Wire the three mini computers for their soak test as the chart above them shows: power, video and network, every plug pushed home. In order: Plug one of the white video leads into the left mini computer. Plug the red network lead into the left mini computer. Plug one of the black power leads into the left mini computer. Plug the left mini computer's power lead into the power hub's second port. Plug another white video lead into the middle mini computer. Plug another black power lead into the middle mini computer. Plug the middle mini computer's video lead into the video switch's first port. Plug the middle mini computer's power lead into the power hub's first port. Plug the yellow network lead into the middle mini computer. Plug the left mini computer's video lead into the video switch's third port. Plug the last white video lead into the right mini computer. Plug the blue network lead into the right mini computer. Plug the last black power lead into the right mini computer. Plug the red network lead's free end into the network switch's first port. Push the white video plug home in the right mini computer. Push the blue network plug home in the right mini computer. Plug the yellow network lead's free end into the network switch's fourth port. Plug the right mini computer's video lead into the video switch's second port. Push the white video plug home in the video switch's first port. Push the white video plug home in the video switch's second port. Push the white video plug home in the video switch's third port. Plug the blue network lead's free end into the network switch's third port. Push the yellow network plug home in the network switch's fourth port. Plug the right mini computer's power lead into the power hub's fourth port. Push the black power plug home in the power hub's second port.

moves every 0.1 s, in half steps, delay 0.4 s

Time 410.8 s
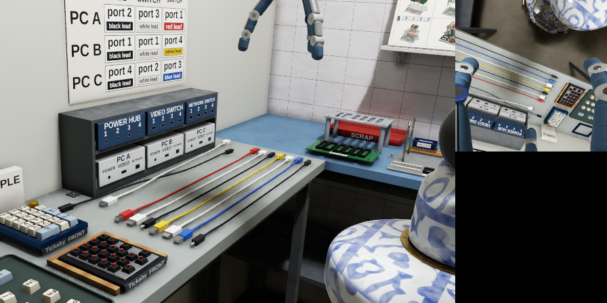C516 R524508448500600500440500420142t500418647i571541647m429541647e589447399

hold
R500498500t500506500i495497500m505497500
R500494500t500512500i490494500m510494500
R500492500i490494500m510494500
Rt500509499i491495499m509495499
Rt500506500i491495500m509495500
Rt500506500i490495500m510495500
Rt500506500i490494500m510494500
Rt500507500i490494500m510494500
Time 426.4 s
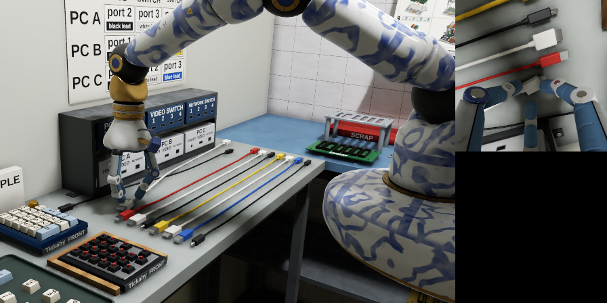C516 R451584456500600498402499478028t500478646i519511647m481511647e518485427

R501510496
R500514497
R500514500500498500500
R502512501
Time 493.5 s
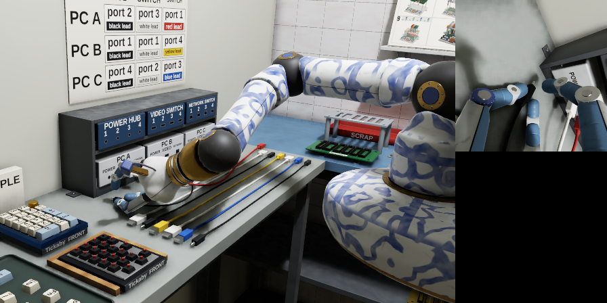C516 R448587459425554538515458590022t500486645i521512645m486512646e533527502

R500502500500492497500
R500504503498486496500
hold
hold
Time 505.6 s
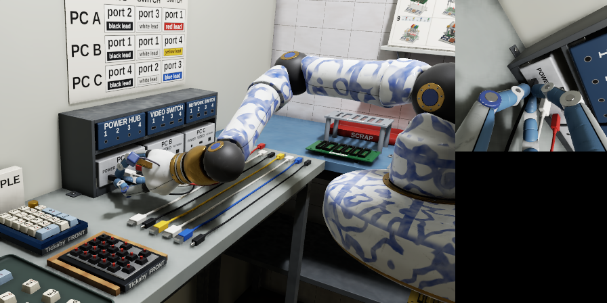C516 R446581469418534546528453584003t500490647i508505646m491504647e535527504

hold
R496500505t500506497i495497497m507497496
R500500503t500499498i501501498m501501498
R503500502t500492499i507504500m493505500e503506502
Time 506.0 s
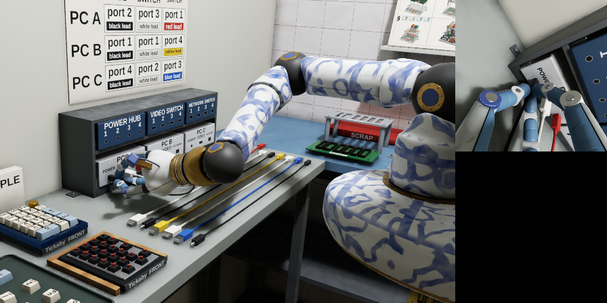C516 R446581469418534546528453584003t500490647i508505646m491504647e535527504

R506500499t500490499i509506500m491506500e503508502
R508500496t500491500i509505501m491506501
R509500494i505503501
R512496494t500499500
R513494492
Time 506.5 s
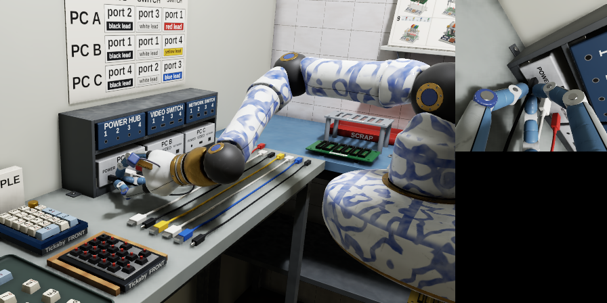C516 R447581469418534547528453584011t500485646i511506645m489506646e535527504

R509496494
R504498498
hold
hold
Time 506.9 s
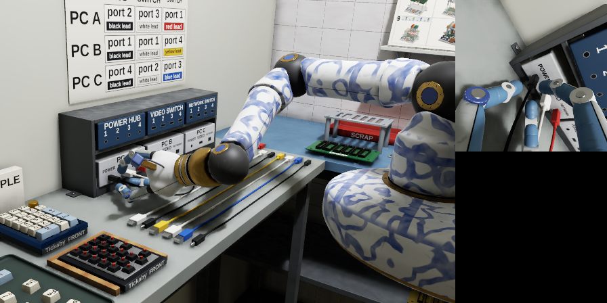C516 R449581468418534547528453584026t500479646i518510647m482510647e535528504

Re490474493
Re475432476
Re464400458
Re460392440
Re463398429
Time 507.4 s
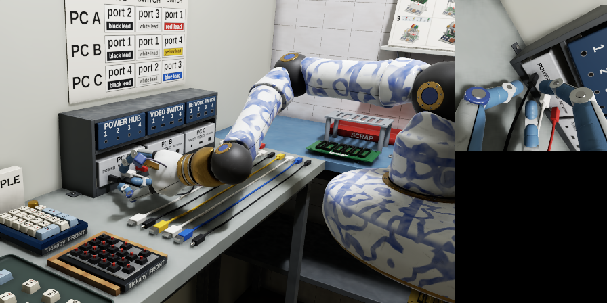C516 R450581467418534547528453584026t500479646i518510647m482511647e535528504

Re467404420
Re472412411
Re475422406
Re479434402
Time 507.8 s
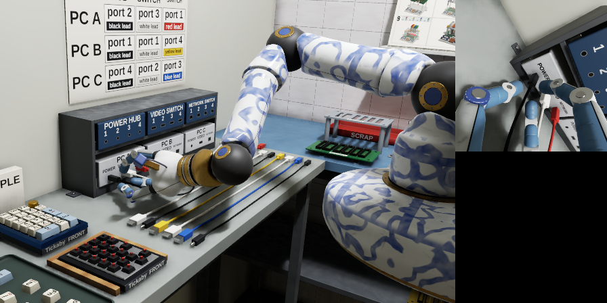C516 R450581467418533546528453584026t500479646i518510647m482511647e527505492

R499498502e485448414
Re494472448
hold
hold
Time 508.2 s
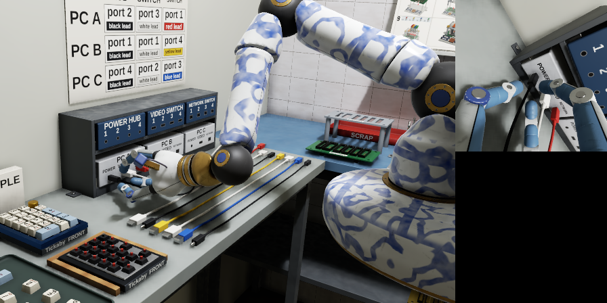C516 R450581467418533546528453584026t500479646i518510647m482511647e521489473

hold
R504498498498502499500t500499500i501501500m499500500
R520494497493512502500
R536488499485524506500
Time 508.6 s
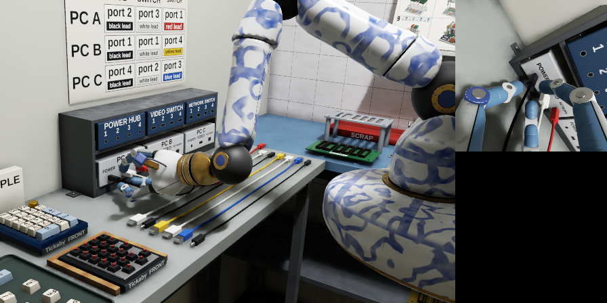C516 R450581467418534547528453584026t500479646i518510647m482511647e520486467

R540486507476540512500
R540486517468552516500
R540490527466560519500
R541490539466562522500
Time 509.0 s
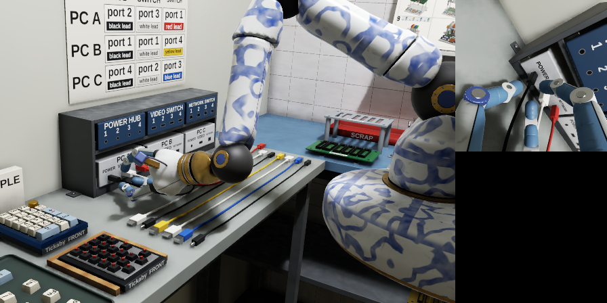C516 R451580467420535549531455584027t500479646i518511647m481511647e521485467

R541492549468562523500
R542492554469560524500
R543494563472560527500e517502543
R542494567473560530500e523502550
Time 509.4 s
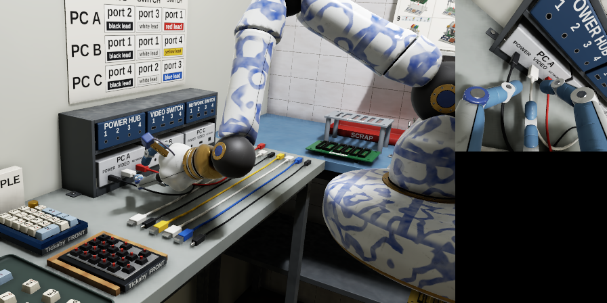C516 R461577471438540568566481572028t500478646i519511647m481511647e522485469

R541494571474560531500
R541494576476560532500
R541496579477560533500
R540496580479560534500
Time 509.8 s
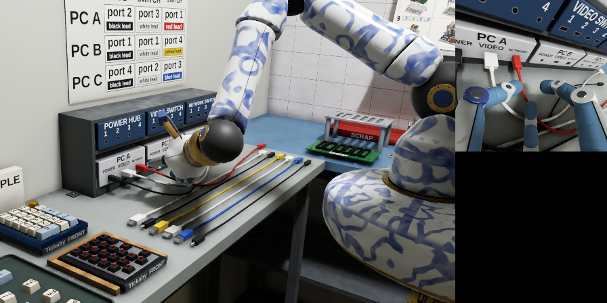C516 R470576482459547579590505544028t500478646i519511647m481511647e525484475

R538496579482560534500e541500549
R537498578483560535500e541504549
R535500577487560538500e539504545
R533498575489560537500e538502539
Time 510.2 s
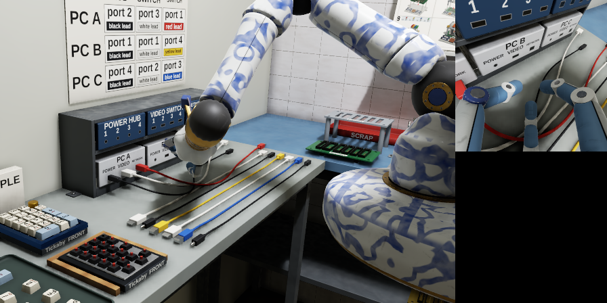C516 R480576500485556582594534494028t500478646i519511647m481511647e534483488

R531498568491558538500e536504535
R527500563493558540500e534506531
R524500558495558539500e530508527
R520500553498558539500e525508524
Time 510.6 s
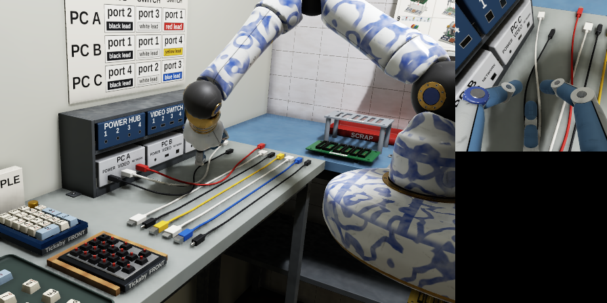C516 R487575514502563578574551456028t500478646i519511647m481511647e540483495

R517500543501558541500e520508520
R515502534503556540500e515510516
R509502524503550532500
R505500514504540525500
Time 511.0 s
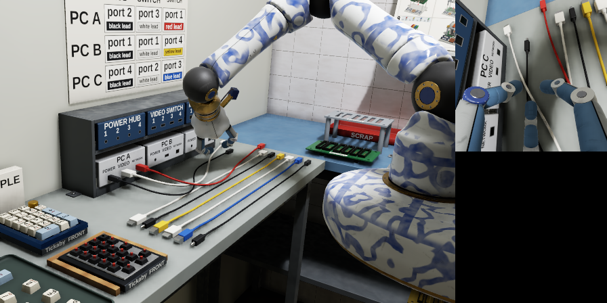C516 R494576529517571569526564428028t500478646i519511647m481511647e549485503

R501500506504522515500
hold
hold
hold
